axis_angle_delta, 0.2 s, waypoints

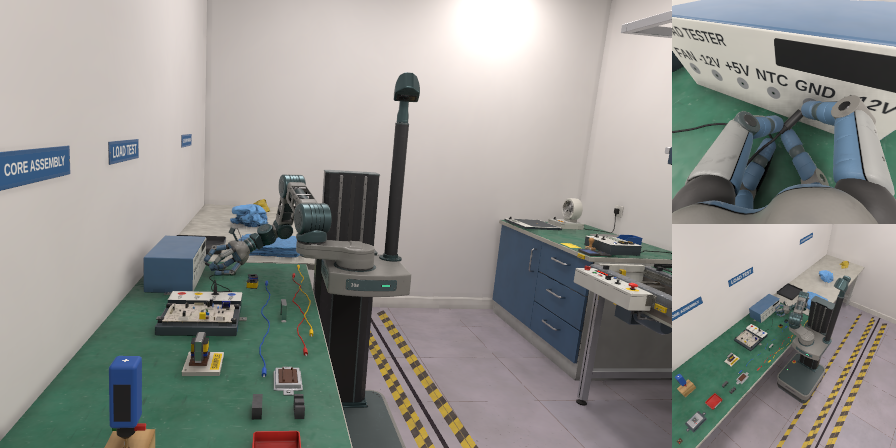R -190 -534 31, 39 -80 -46, -76 0 -64, 3, tips 0 -14 159, 44 0 158, 0 8 156, -29 0 156. Base. Camera 1808 -323 607, -97 14 -18, 13 99 6

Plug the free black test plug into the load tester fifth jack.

position: -0.1 -0.3 -0.3; rotation: -0.81 0.48 -0.35 0.6; gripper: 0.0; thumb: 0.0 0.5 -0.3; index: -0.1 0.0 0.0; middle: 0.0 -0.5 -0.3; ring: -0.5 0.0 0.2
base: 0.0 0.0 0.0
